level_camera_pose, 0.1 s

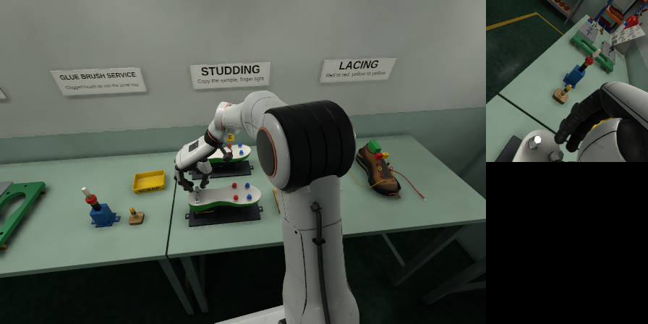R -169 605 552, 0 100 2, -99 1 -11, 22, tips 21 45 177, 34 88 178, 9 88 178, -14 57 94, -30 56 84. Base. Camera 761, 0 67 75, 100 0 0
R458651388500600502401501489022t500500500i500500500m500500500r500500500l500500500 B500500500

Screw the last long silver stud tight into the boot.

R458652388500600500414500450021t500502500i500498500m500499500r500500499
